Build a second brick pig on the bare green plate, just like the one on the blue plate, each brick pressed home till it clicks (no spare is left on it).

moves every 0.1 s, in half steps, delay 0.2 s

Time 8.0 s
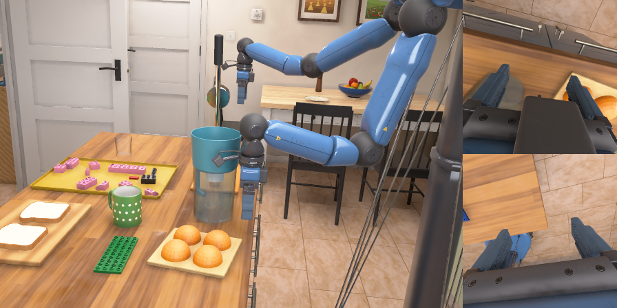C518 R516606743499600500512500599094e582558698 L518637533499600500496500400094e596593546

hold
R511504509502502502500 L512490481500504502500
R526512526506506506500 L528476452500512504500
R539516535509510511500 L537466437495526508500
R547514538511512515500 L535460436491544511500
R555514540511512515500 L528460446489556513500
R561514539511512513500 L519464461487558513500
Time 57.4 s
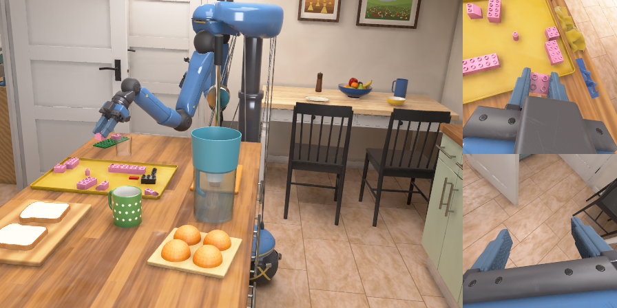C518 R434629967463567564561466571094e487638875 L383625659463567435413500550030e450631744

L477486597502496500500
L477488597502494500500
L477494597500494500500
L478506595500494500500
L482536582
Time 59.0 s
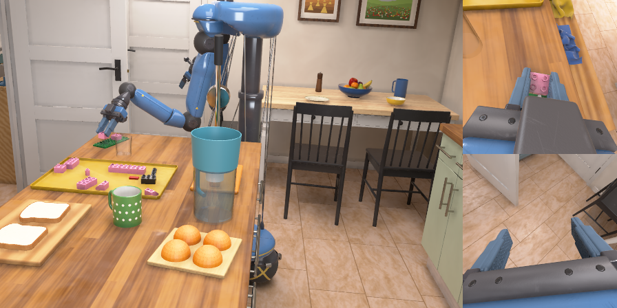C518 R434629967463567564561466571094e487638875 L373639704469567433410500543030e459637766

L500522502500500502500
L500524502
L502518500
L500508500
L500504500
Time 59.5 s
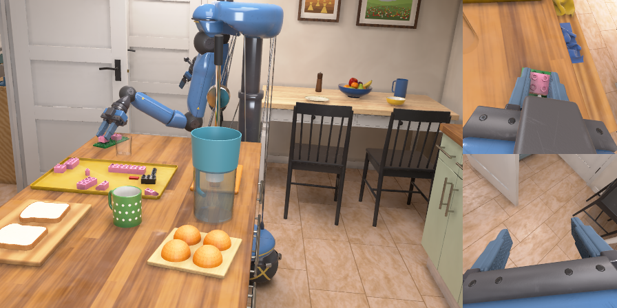C518 R434629967463567564561466571094e487638875 L373644705468567433409500542030e461637767

L500506500
L500514500502500498500
L500522500
L500522500
L500518500505500497500
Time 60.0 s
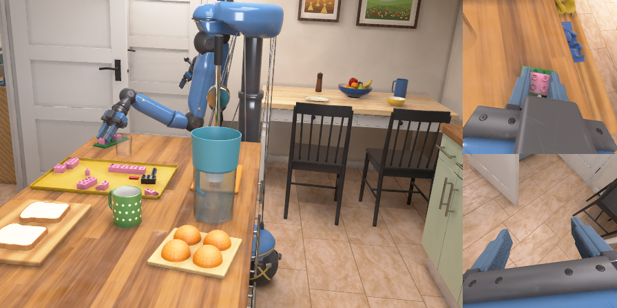C518 R434629967463567564561466571094e487638875 L373646705468566432409500542030e462637767

hold
hold
L500510500502500498500
L500502500500500500516
L500500500
hold
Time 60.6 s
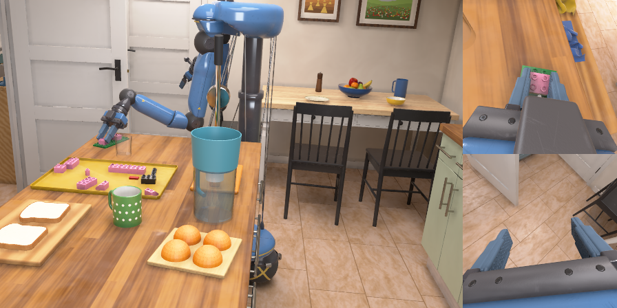C518 R434629967463568564561466571094e487638875 L373646705468567432409500542030e462637767

hold
hold
hold
hold
L500498500
L500492498
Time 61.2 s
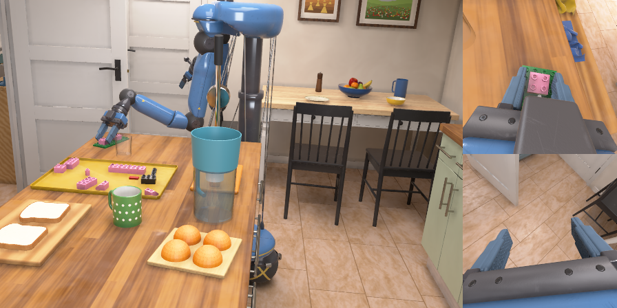C518 R434629967463567564561466571094e487638875 L373646705468567433409500542047e462637767

L505468495500504500500
L509442487500510500500
L506434458500520500500
L500436427500526500500
L499444410500528500500
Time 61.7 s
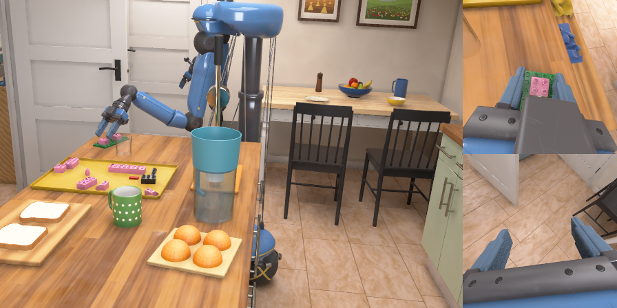C518 R434629967463567564561466571094e487638875 L374639703466567434411500546046e461637766

L498448406500530500500
L496452406500530500500
L498452406500530500500
L502454407498530500500
L508458408498532500500
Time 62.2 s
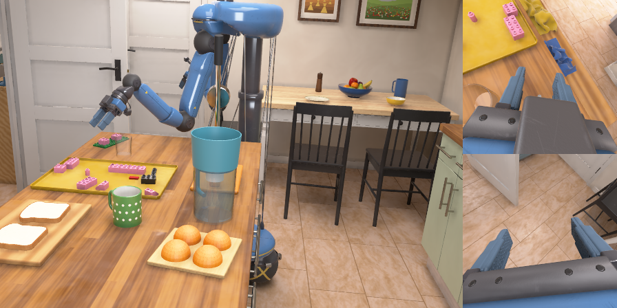C518 R434629967463567564561466571094e487638875 L373624679449567446427499568046e452633752

L518468408500534500500
L526478409500536500500
L539494416500538500500
L551508426500538500500
L565526439500536500500
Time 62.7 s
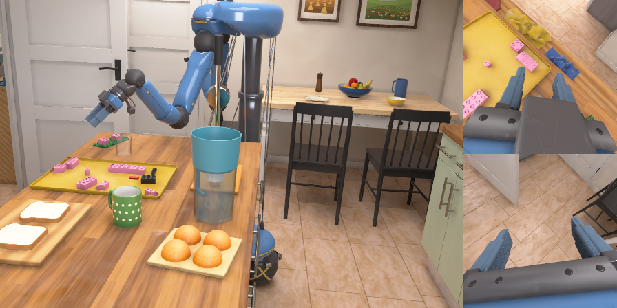C518 R434629967463567564561466571094e487638875 L377614653435567465452500588046e448623728

L575542451500534500500
L578554464498532500500
L581560471498530500500
L580564475500528500500
L576564476500526500500
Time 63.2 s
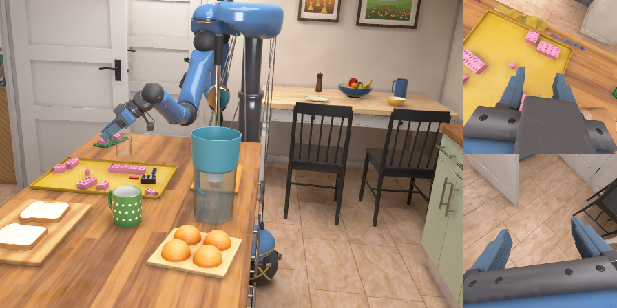C518 R434629967463567564561466571094e487638875 L395623637426567489485500599046e458616714

L561558481500522500500
L541546488498514500500
L520526494498506498500
hold
hold
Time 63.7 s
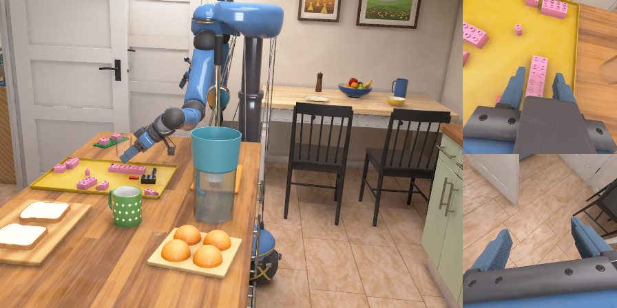C518 R434629967463567564561466571094e487638875 L413639632425566506507500600046e467611707

L500500502500500500500
hold
L500502500
L492510500
L485520501
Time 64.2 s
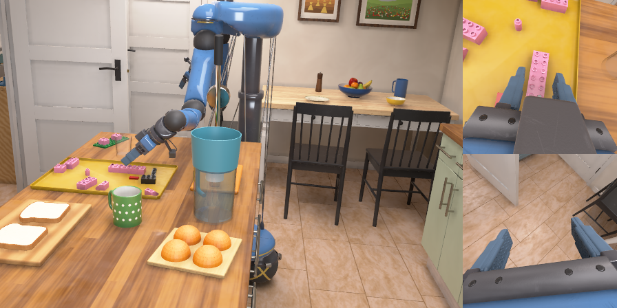C518 R434629967463567564561466571094e487638875 L414640632426567506508500600046e467611707

L485524501
L489522502
L494518501
L498512500
hold
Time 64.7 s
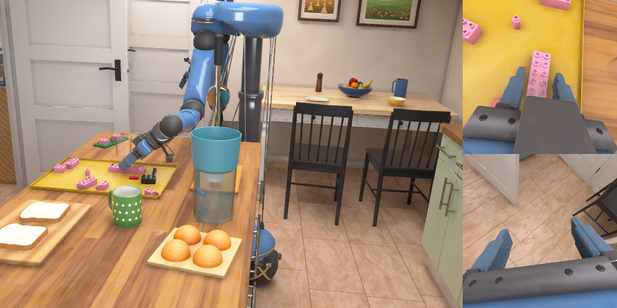C518 R434629967463567564561466571094e487638875 L411645632426567506508500600046e466611707

L500500500
L500500500500500500460
L500500500500500500460
L500500500500500500460
L500500500
hold
L500498500500500500467
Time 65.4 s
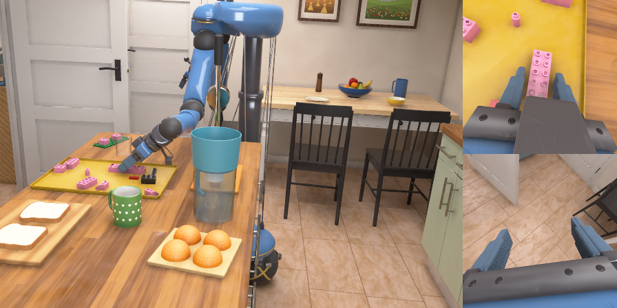C518 R434629967463567564561466571094e487638875 L410647632426567506508500600046e465611707

hold
hold
L500500500
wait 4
L498468508500496500500
L493436517500492500500
L485422534500486500500
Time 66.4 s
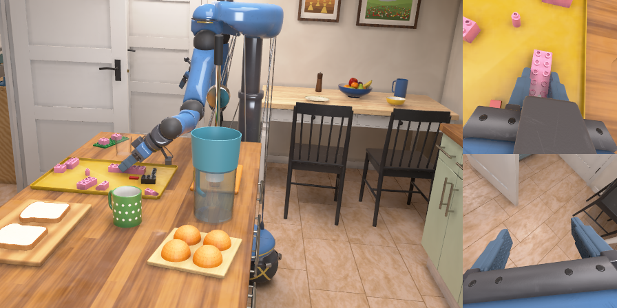C518 R434629967463567564561466571094e487638875 L410647632426567506508500600030e465611707

L478420551500478500500
L472422562500472500500
L469426565502470502500
L469430567502470502500
L468432569500470500500
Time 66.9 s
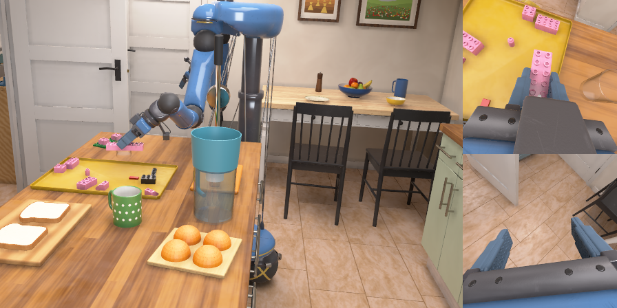C518 R434629967463567564561466571094e487638875 L406627642427567493490500600030e464620718

L468436571500468500500
L468442573500466502500
L469452578500466502500
L468464581502466500500
L465478585502464500500
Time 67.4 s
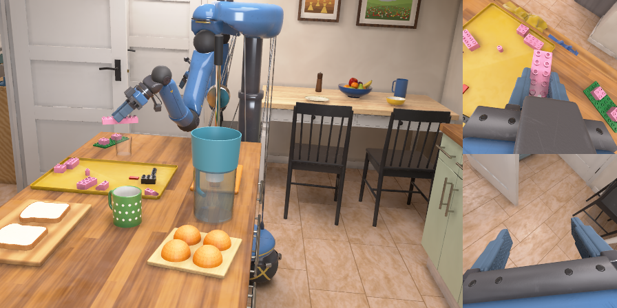C518 R434629967463567564561466571094e487638875 L397609661432567470460501592030e458627731

L463492587500464500500
L465510587500466500500
L467526585500466500500
L468536583500466500500
L470544582500470500500
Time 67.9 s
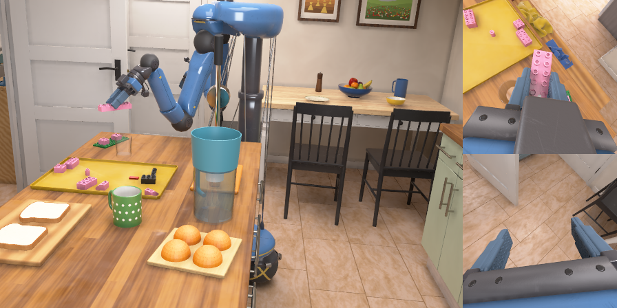C518 R434629967463567564561466571094e487638875 L388605685446567449431500573030e451632747

L473554576502472500500
L474564570502474500500
L479578555500480500500
L484586540500486500500
L492576523502492500500
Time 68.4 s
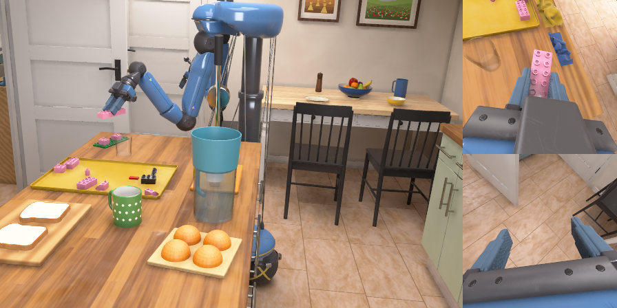C518 R434629967463567564561466571094e487638875 L380618708463567435413500550030e454636764

L498558510500496500500
L500542502500498500500
L500528500
L500514500
hold
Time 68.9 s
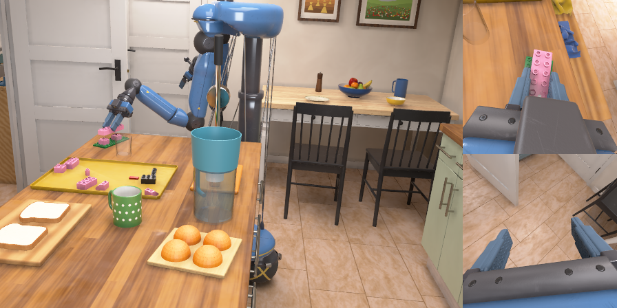C518 R434629967463567564561466571094e487638875 L377637713469566432409500542030e463638769

hold
L500504500
L502510502
L502510502
L500506500
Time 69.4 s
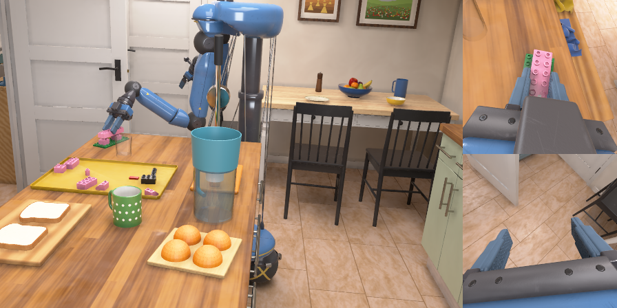C518 R434629967463567564561466571094e487638875 L377639714468567432409500542030e464638769

L500504500
L500506500
L500516500502498498500
L500528500
L500530500
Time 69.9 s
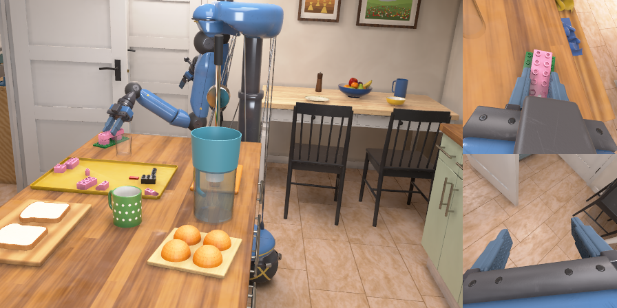C518 R434629967463567564561466571094e487638875 L377641714468567432409500542030e465638769

hold
L500524498505500495500
hold
hold
L500512500502500498500
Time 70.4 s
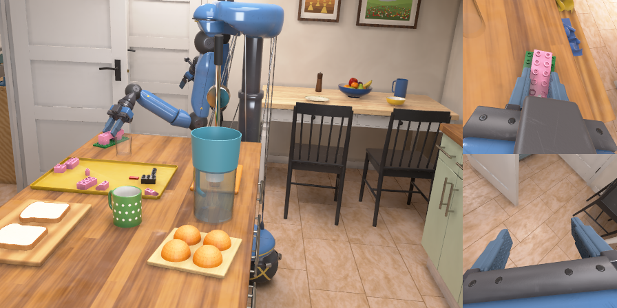C518 R435629967463568564561466571094e487638875 L377642714468566432409500542030e466638770

L500502500500500500516
L500500500
hold
L500498500
hold
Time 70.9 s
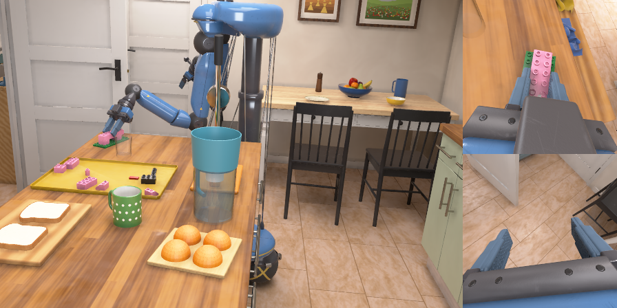C518 R434629967463567564561466571094e487638875 L377642714468566432409500542037e466638770

hold
L500496498
L500476490500496500500
L499458473500494500500
L491468441500490500500
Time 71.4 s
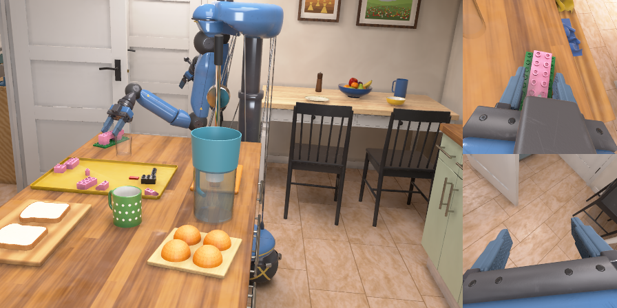C518 R434629967463567564561466571094e487638875 L377641713468566432409500542047e466638770

L482486411500488500500
L479498398500488500500
L477502396498488500500
L477502398498486502500
L476502400498486502500
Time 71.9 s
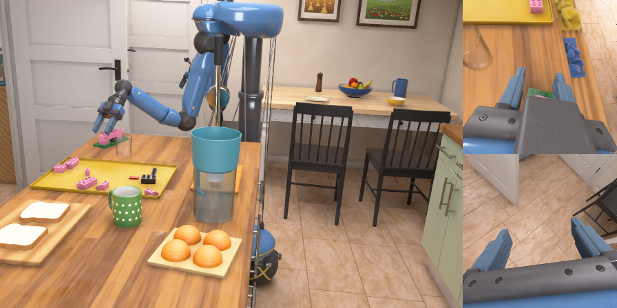C518 R434629967463567564561466571094e487638875 L373635693475566429405500533047e454636763

L476502400500488500500
L477502398500488500500
L477504398498488500500
L477504398498488502500
L477502398500488502500
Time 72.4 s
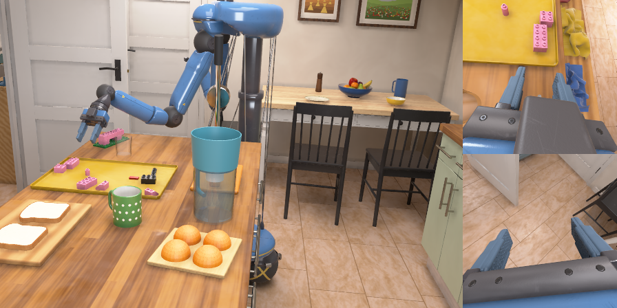C518 R434629967463567564561466571094e487638875 L367636664485565426402500520047e439628749

L476502400500488500500
L476504402498488500500
L477508406498488502500
L480516423500492502500
L486520446500494500500
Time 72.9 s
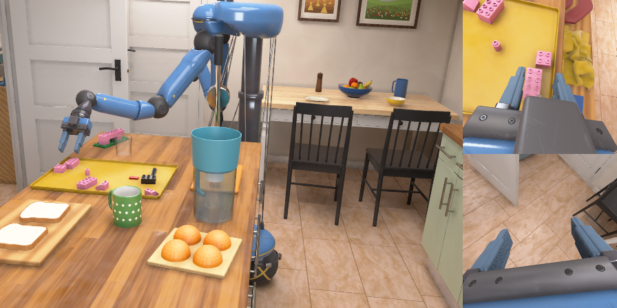C518 R434629967463567564561466571094e487638875 L360637636494564424400500508047e426614733

L493512474
L497504495
hold
hold
L500500500
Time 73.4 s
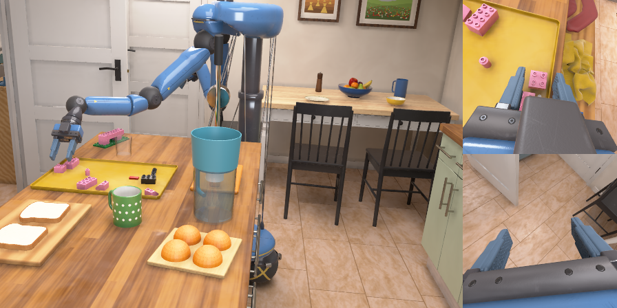C518 R434629967463567564561466571094e487638875 L358640626497564423400500504047e420602724

hold
L499506496
L500516490
L501520486
L498516487
L500510492
